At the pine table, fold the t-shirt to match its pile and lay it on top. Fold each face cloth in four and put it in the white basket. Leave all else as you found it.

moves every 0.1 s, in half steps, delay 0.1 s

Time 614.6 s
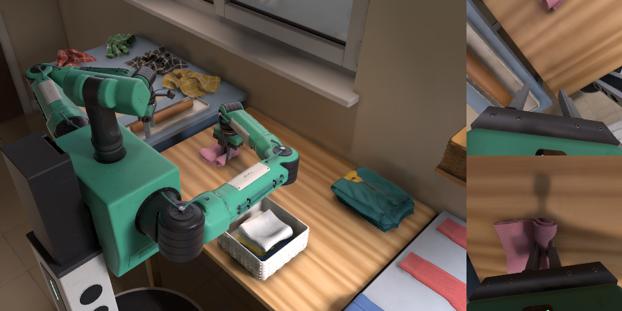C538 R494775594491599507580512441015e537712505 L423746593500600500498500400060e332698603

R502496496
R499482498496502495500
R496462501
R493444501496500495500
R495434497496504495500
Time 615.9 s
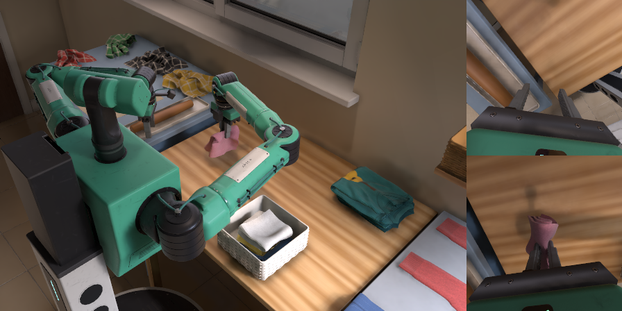C538 R494745590499600501566501425014e536694506 L423746593500600500498500400060e331698603

R506464472499538498500
R506466469500540500500
R508468468498540501500
R509470467498542501500
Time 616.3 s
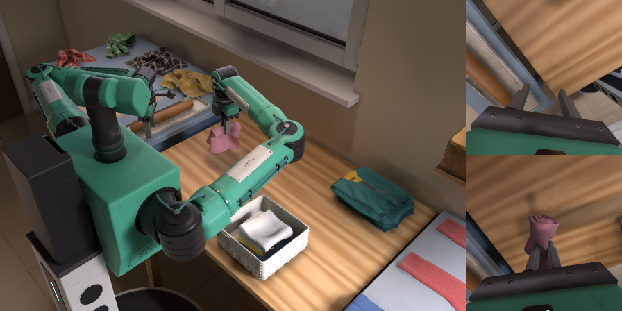C538 R495737585500600501546500411014e539689503 L423746593500600500498500400060e331698603

R508470465499542498500
R508472462499540498500
R510472461500540500500
R511474460500542500500
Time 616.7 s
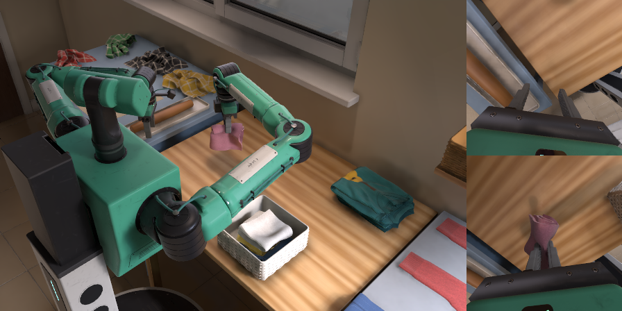C538 R496732578500600500518500402014e544685498 L424746593500600500498500400060e331698603

R512474457498542501500
R512476457498540501500
R512476457500540500500
R510478456499542498500
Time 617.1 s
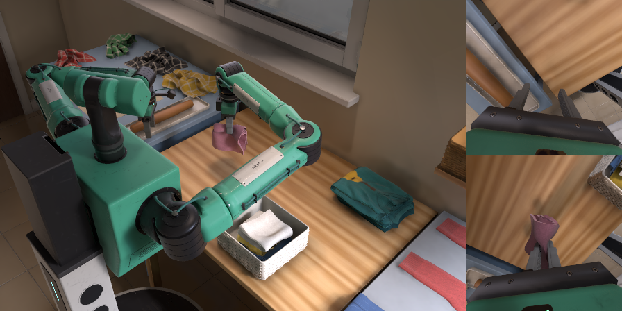C538 R499727570500600500488500401014e549682492 L424746593500600500498500400060e331698603

R512480454497542500500
R512482454498540501500
R512484457500538500500
R509490472500524500500
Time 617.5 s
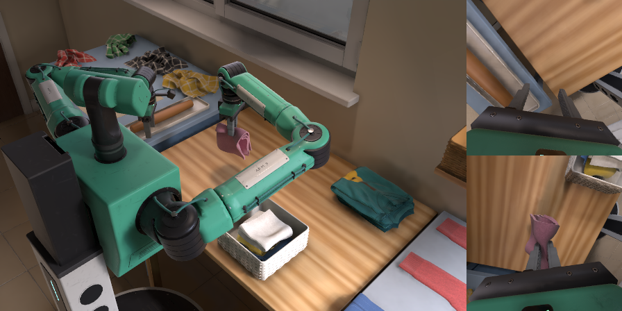C538 R501723561500600500460500408014e553679485 L423746593500600500498500400060e331698603

hold
hold
R499498498500502500500
R499498496
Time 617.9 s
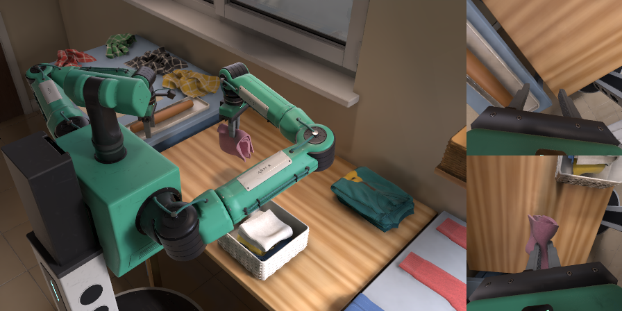C538 R502722558500600500450500413014e555678482 L423746593500600500498500400060e331698603

R499498496
hold
hold
hold
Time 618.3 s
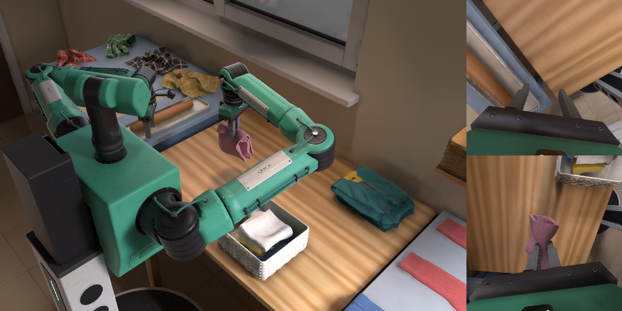C538 R502722558500600500450500414014e555678482 L424746593500600500498500400060e331698603

R505494481500516500500
R510490461500534500500
R513488453500542500500
R512490454498542501500e517484463
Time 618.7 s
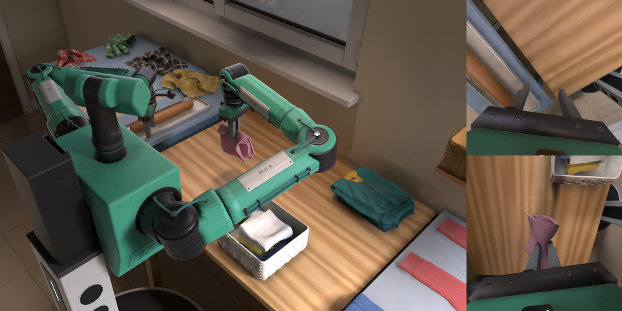C538 R503721554500600500440500420014e556677479 L423746593500600500498500400060e331698603

R512494457498540501500
R510496456499540498500
R510496456499542498500
R510494456500542500500
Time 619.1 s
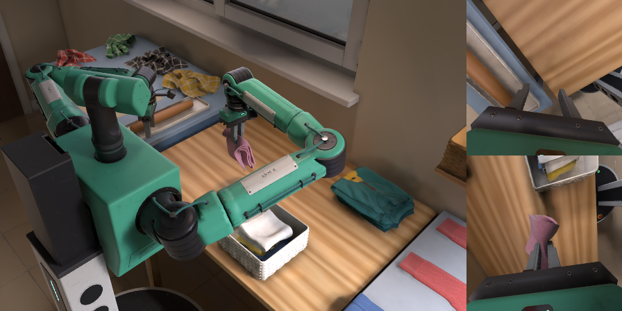C538 R505720545500600500420500440013e560674471 L423746593500600500498500400060e331698603

R510496456498540501500
R510496456498540501500
R510496456500542500500
R510496456500542500500
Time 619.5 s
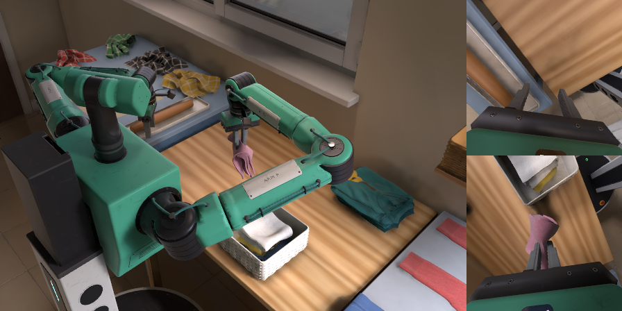C538 R508719537500600500406500466013e563672463 L424746593500600500498500400060e331698603

R511496453500540500500
R511498453500540500500
R511498453500542500500
R512496454498542501500e505488455
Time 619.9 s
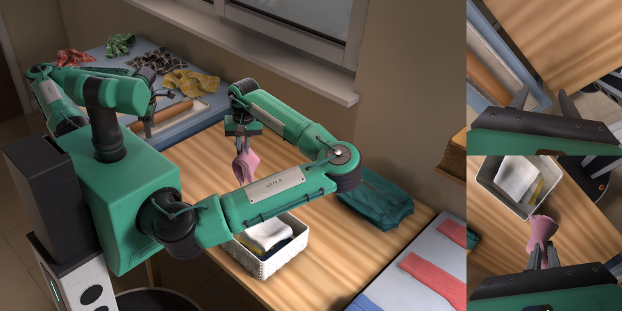C538 R510719528500600501400500495013e565671453 L424746593500600500498500400060e331698603

R511496453497542500500
R511496453499540498500
R511498453500540500500
R512498451500542500500
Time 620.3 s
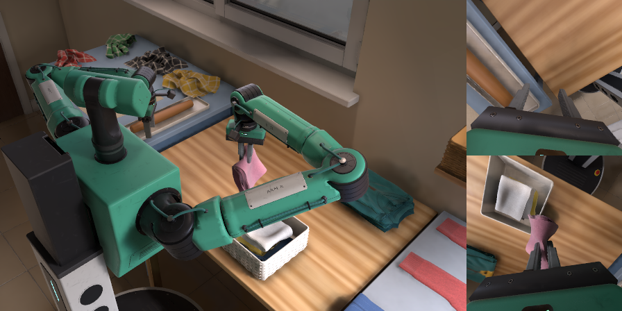C538 R512719518500600500403500525013e566669444 L423746593500600500498500400060e331698603

R512498451500542500500
R509498451500540500500
R509498451498540501500
R511498453498540501500
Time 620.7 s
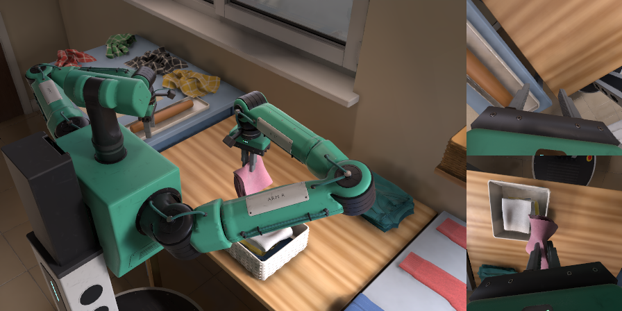C538 R514719509500600500415500552013e567668433 L424746593500600500498500400060e331698603

R510498461499534498500
R506498469499524498500
R502498483500512500500
hold
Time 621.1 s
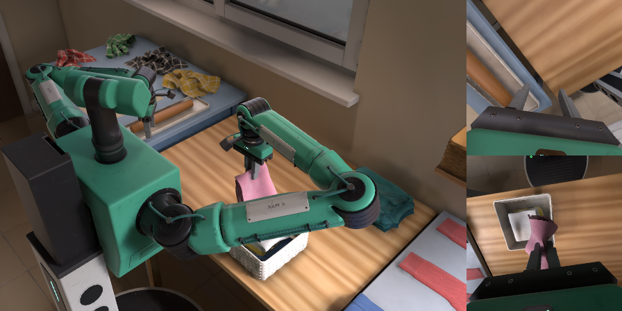C538 R516718501500600500429500571013e567669424 L424746593500600500498500400060e331698603

R500498497500502500500
hold
hold
hold
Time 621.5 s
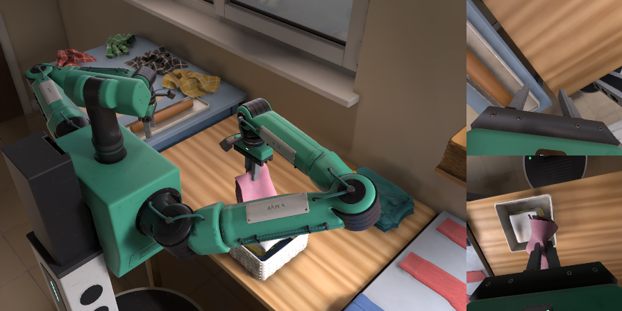C538 R516718500500600500431500572013e567669423 L424746593500600500498500400060e331698603

hold
hold
R500502497505502503500
R500504497510502510500e503514469
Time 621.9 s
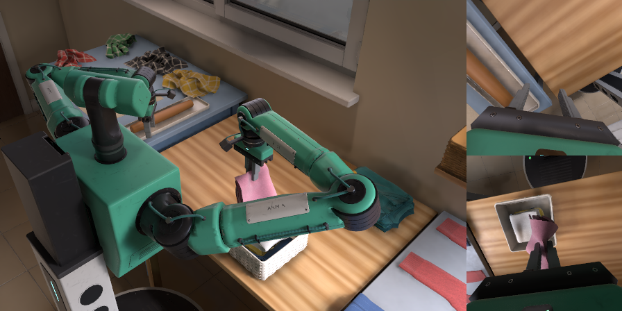C538 R516718500500600500431500572013e567669423 L424746593500600500498500400060e331698603

R501506494517502517500
R501508494523500522500
R501510494526500525500
R502508493526500525500
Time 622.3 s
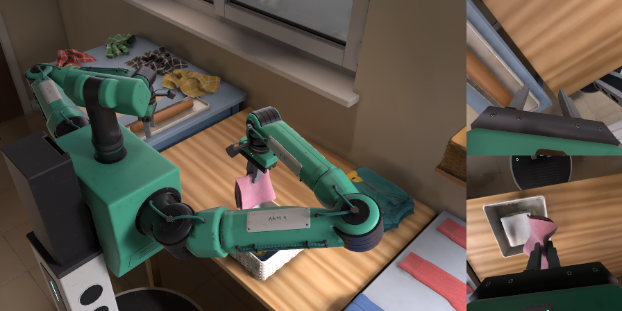C538 R516720499487598513432482571013e568674413 L424746593500600500498500400060e331698603

R501508494526502525500
R501508494526502523500
R501510494527500524500
R501510494526500525500
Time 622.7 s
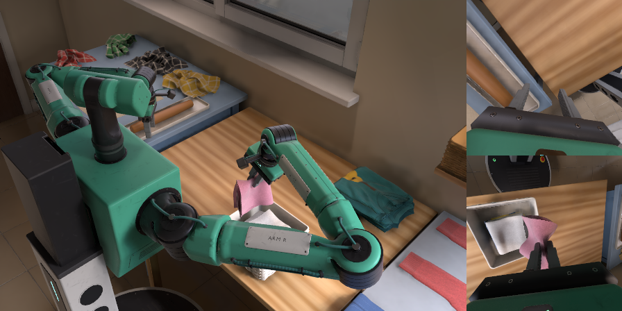C538 R517722499471591530437458566013e566685398 L424746593500600500498500400060e331698603

R501510494526500525500
R499508496525500524500
R499508496526500525500
R501508494525500524500
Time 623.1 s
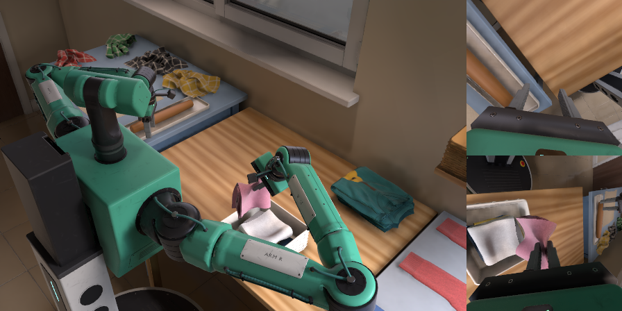C538 R517725498456578545446437556013e562694385 L424746593500600500498500400060e331698603

R502506496521500519500
R500504497514500514500
R499502498509500508500
hold
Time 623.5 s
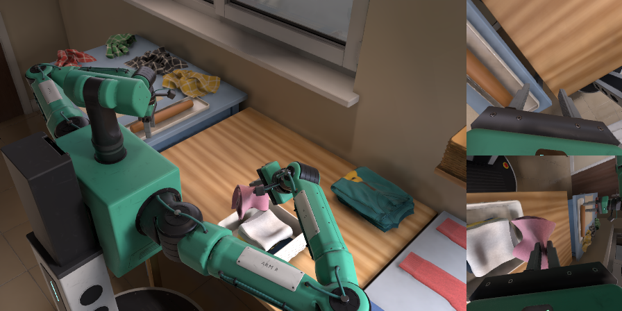C538 R518726497447565555455424547013e557698376 L424746593500600500498500400060e331698603

hold
hold
hold
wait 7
R499508498504500505500
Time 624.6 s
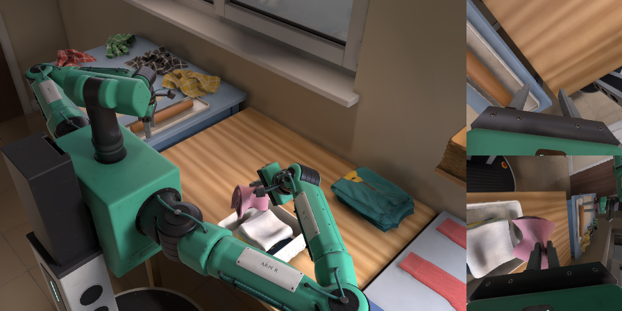C538 R517727497447564555455424546013e557699375 L424746593500600500498500400060e331698603

R499516496508500509500
R501524492513500513500
R506524488514502511500
R512522483509502508500
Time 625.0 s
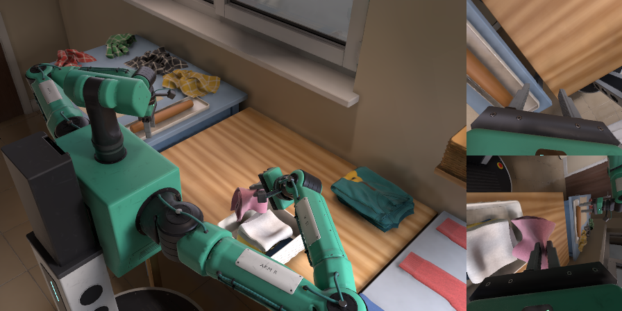C538 R518730497444559558459419543013e555700372 L424746593500600500498500400060e331698603

R518516478503500503500
R523510474499500498500
R526510471497500497500
R526512471496500495500
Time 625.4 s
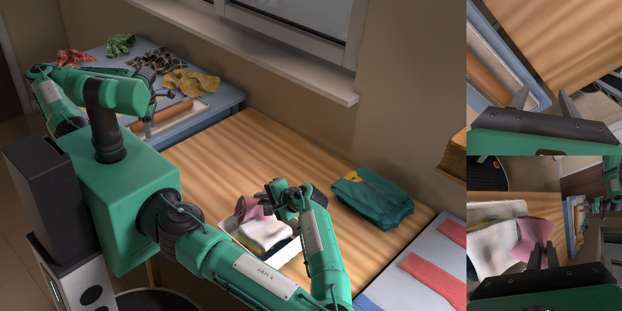C538 R521734493442555560462417540012e551701367 L424746593500600500498500400060e331698603

R524512473495498497500
R524514475493500495500
R522516477492500493500
R520518476492500491500
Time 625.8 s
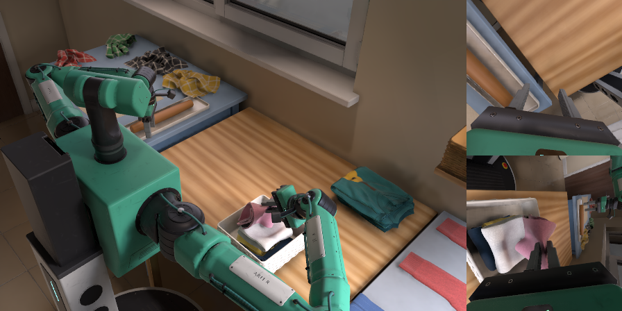C538 R527737487444559558459419543012e547701363 L424746593500600500498500400060e331698603

R518520478490500490500
R516524479488500489500
R516528482487500487500
R515530483486500486500
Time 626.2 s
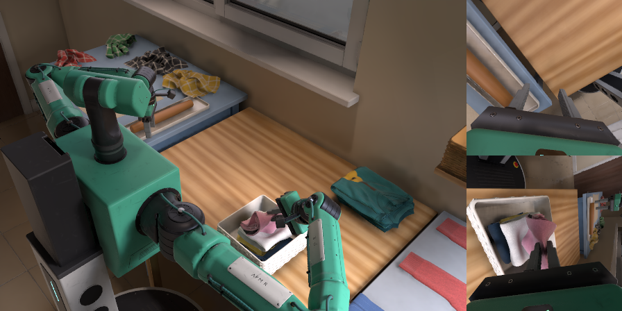C538 R531741483448566554454425548012e546701361 L424746593500600500498500400060e331698603

R511530486485500484500
R508532488485500484500
R507532489485500484500
R505528493486500486500
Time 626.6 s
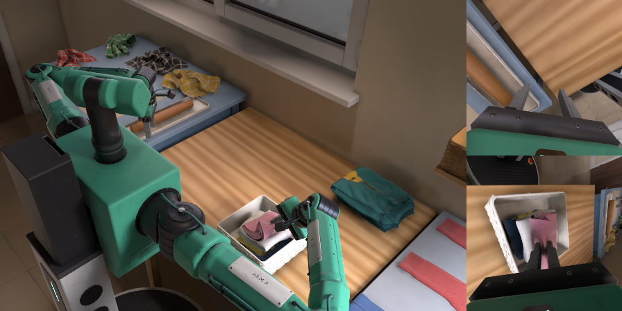C538 R534748480455576546447436555012e547701362 L424746593500600500498500400060e331698603

R502520496490500490500
R500510497493500495500
R500502497497500497500
hold
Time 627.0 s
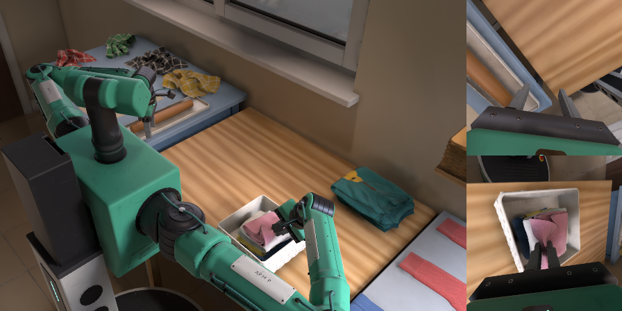C538 R535752479461582541443443560012e549701364 L424746593500600500498500400060e331698603

hold
R499500498499500498500
R497498500
R496490501497500497500
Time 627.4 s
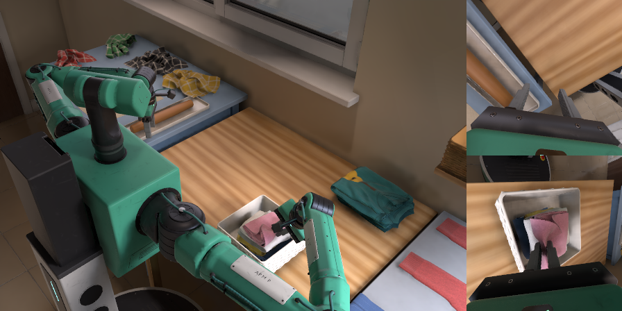C538 R535753479461583540443444560012e549701364 L424746593500600500498500400060e331698603

R494478502495500494500
R492464506490500490500
R489454509488500489500
R488448510486500486500e531482542 Le500500500
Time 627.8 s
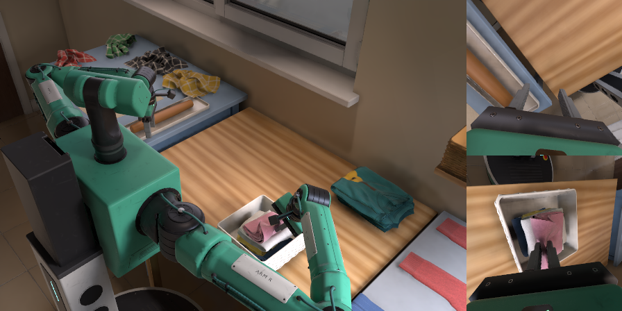C538 R534747480465586537440450562012e550701366 L424746593500600500498500400060e331698603

R488446510481500482500e536476553
R489446509478498479500 Le502498499
R489448509475498476500
R492452506475500476500
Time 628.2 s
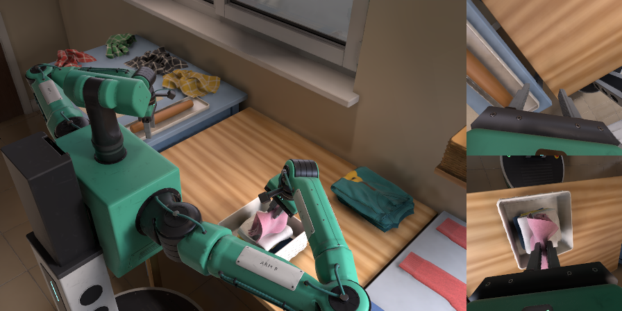C538 R531736482477594524435466568012e557697376 L424746593500600500498500400060e331698603

R496460501475500476500
R500468497475500476500
R505472493475500476500
R510476490475500476500
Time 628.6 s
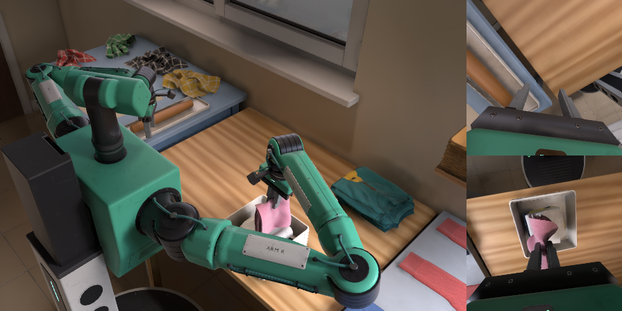C538 R531728483493600507431490572012e564690391 L424746593500600500498500400060e331698603

R511480486477500478500
R510486487481500482500
R508492488486500486500
R505496491491500492490
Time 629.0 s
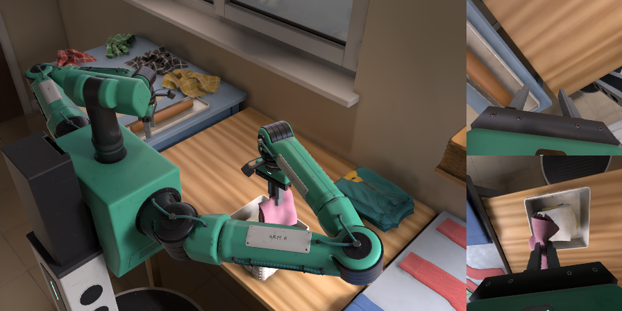C538 R533725480507599493431510572012e567685401 L424746593500600500498500400060e331698603

hold
R499498498499500498495 L499498498
R499500498499500498495
R499500498499500498495
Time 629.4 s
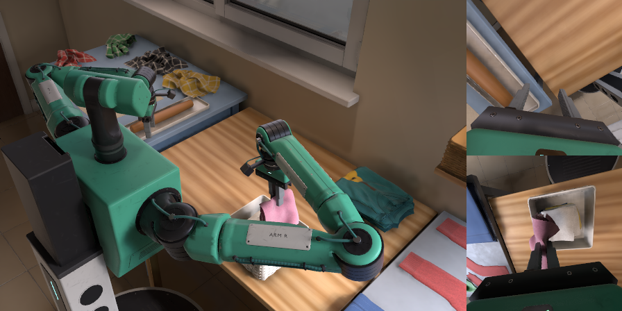C538 R534725480510599490432514572011e567684402 L424746593500600500498500400060e331698603

hold
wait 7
R499506498499500498500
R497516497496500495500
R497528497495500494500
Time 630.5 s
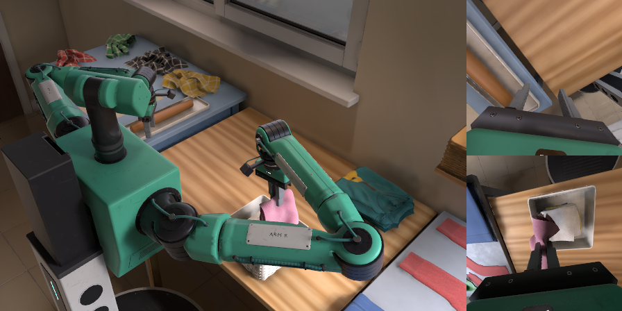C538 R534725480510599490432514572011e568684403 L424746593500600500498500400060e331698603

R496534498494500492500
R494534502491498492500e509500526
R491530505492498493500e508496532
R484528513494500492500
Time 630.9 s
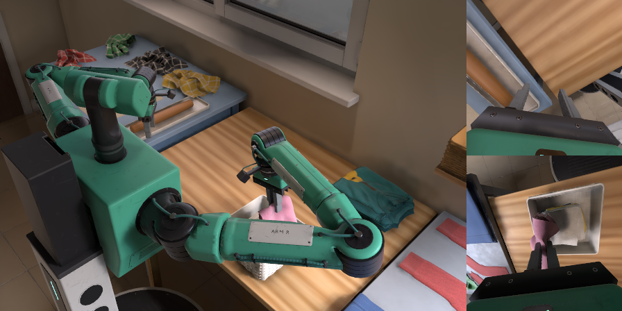C538 R533732480514598485432521570011e569685407 L424746593500600500498500400060e331698603

R478526518495500494500
R478526520495500494500
R478524520495500494500
R477526519496500495500
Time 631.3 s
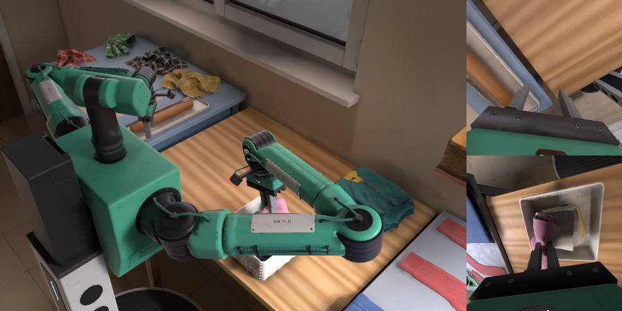C538 R529738484518597481433526569011e571685417 L424746593500600500498500400060e331698603

R478526518497500497500
R480524516497500497500e501492546
R481526518496500498500e498480548
R480526519497500497500e498482548
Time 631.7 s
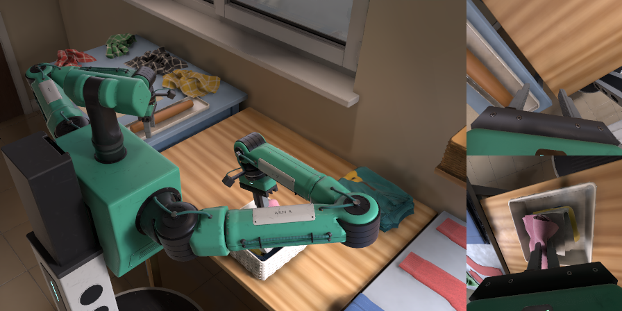C538 R525744488521596479434530569011e571685428 L424746593500600500498500400060e331698603

R480524519497500497500
R480524516496500495500
R481526515496500495500
R484522513497500497500
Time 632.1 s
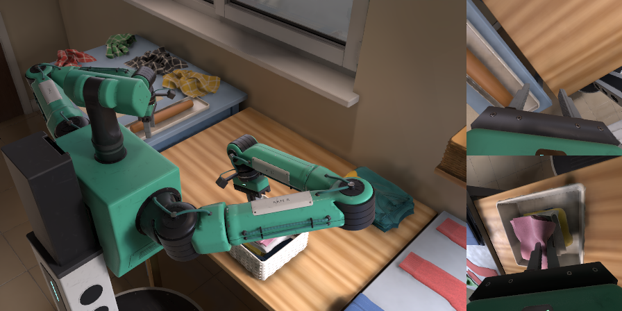C538 R521749493523595477434533568011e571684438 L423746593500600500498500400060e331698603

R486514509
R493506503499500498500
hold
hold
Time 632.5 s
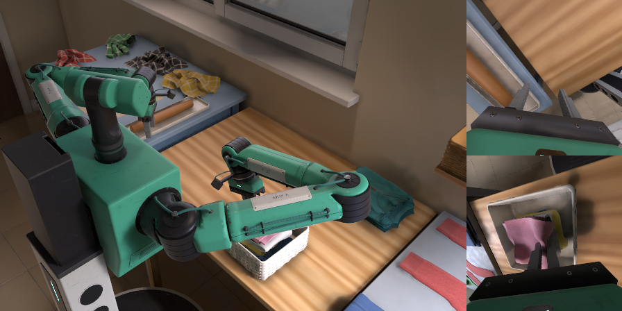C538 R518753495524594475435534568011e570685445 L423746593500600500498500400060e331698603

hold
hold
R500500497500500500525
hold
hold
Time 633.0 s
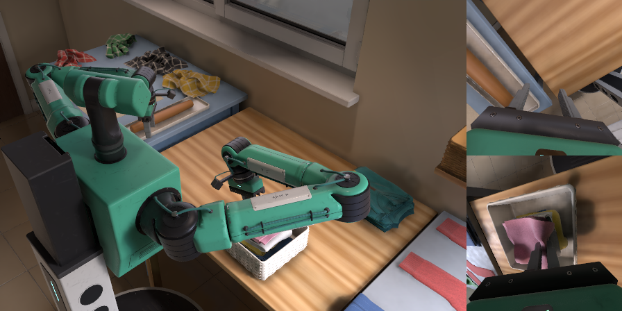C538 R518753495524594475435534568019e570685445 L423746593500600500498500400060e331698603

hold
hold
hold
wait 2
R494496505
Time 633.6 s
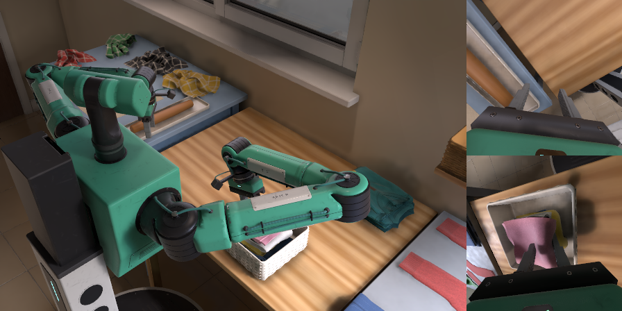C538 R518753495524594475435535568036e570685445 L423746593500600500498500400060e331698603

R484492513501500502500
R480484519503500503500
R478478520507500505500
R481468521510500510500
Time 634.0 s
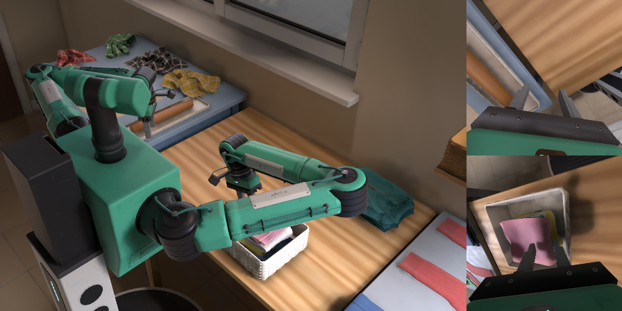C538 R515751498523594476434533568036e570685448 L423746593500600500498500400060e331698603

R485462520513498513500
R488460520513496513500
R486464521510492512500
R487466526508490509500
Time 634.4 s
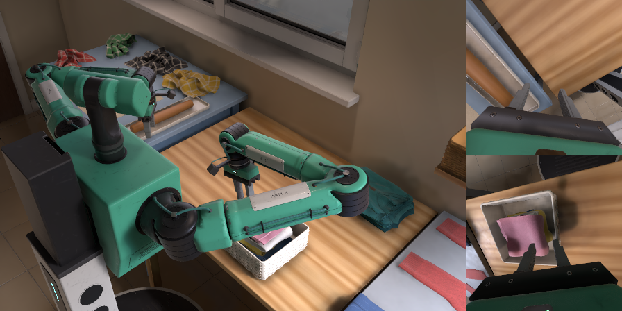C538 R512743503515598485431521569036e569682447 L423746593500600500498500400060e331698603

R490466526508490509500
R493464529508490509500e499484498
R496464529509490511500
R496466529509490508500
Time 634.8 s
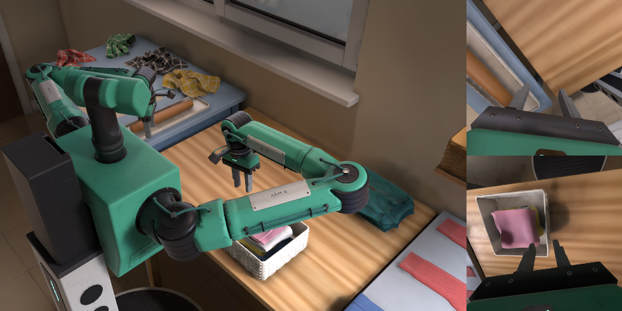C538 R510736509509599491424513564036e569680447 L423746593500600500498500400060e331698603

R497470531509490508500
R499474527506492508500
R500482518505494506500
R499490508
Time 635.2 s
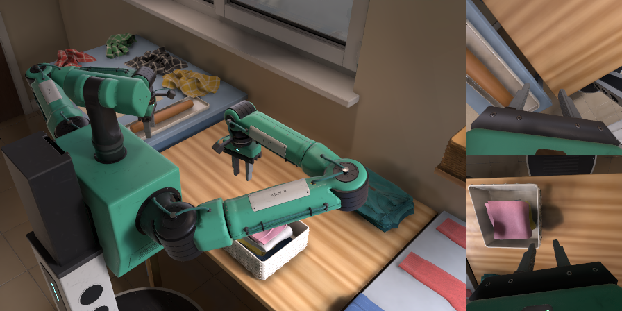C538 R510730516504600497420505560036e568679448 L423746593500600500498500400060e331698603

hold
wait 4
R502500496
hold
hold
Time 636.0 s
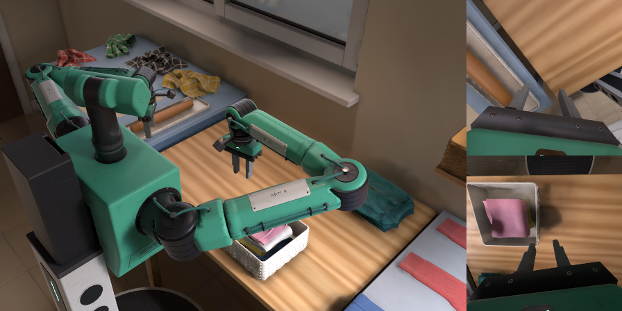C538 R510730517503600498419504559036e568679448 L423746593500600500498500400060e331698603

hold
R510492484501500502540
R522484467503502503540
R537476447504506505532
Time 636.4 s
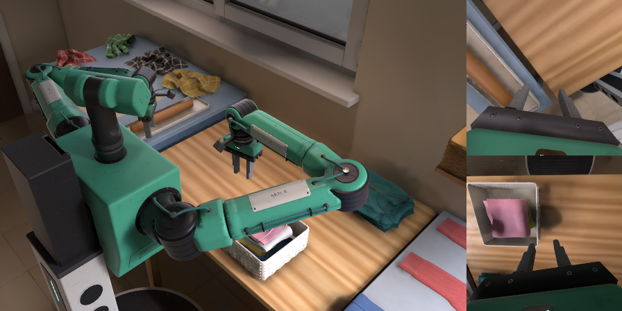C538 R511730516503600498419504559048e569679446 L423746593500600500498500400060e331698603

R545472432505506506500
R552474427505506506500
R550478426505506506500
R552484427505508506500
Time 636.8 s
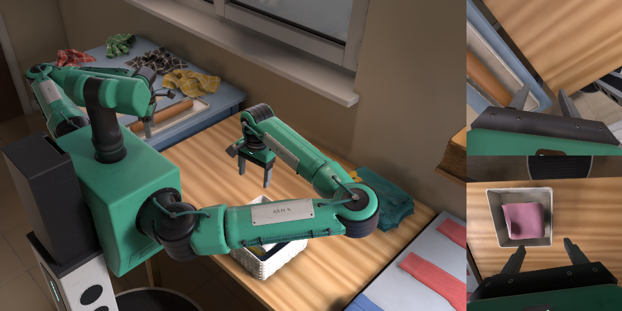C538 R519725503499600501422498562080e571681426 L424746593500600500498500400060e331698603

R552490427505508506500e484524385
R552496427505506506500e477524382
R550498426506506508500
R550500426508506509500
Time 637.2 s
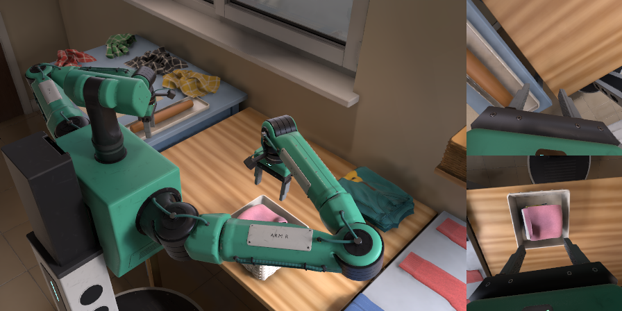C538 R530722488494600506425492566080e567686401 L424746593500600500498500400060e331698603

R552504427508506509500
R552506427506504508500
R552508427506504508500
R552512427508506507500
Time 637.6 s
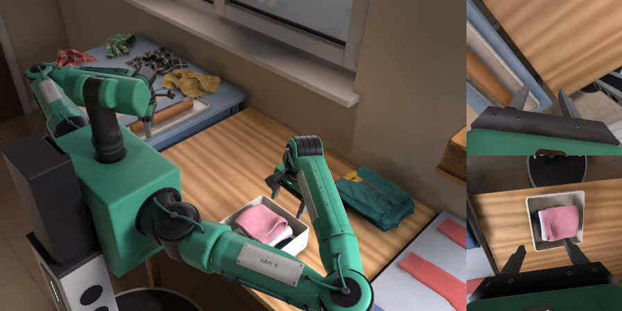C538 R541723473488599512429483568080e558694377 L424746593500600500498500400060e331698603

R549516430508506507500
R540514442505504506500
R530510458504504505500
R515506477
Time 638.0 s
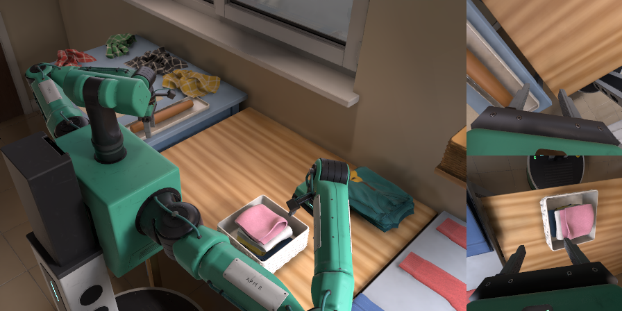C538 R551726458483597518432475569080e546699361 L424746593500600500498500400060e331697603

hold
hold
hold
hold
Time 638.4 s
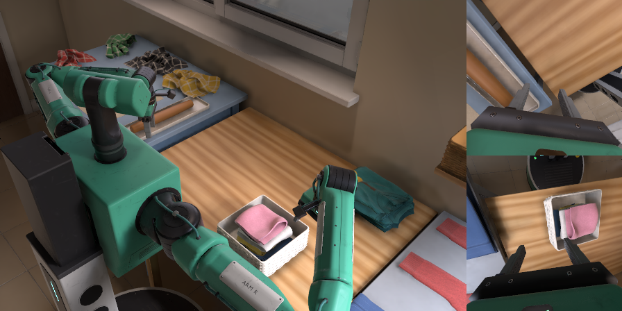C538 R553727456482597519433474570080e543699359 L424746593500600500498500400060e331697603

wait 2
R498498501
hold
R497498500
hold
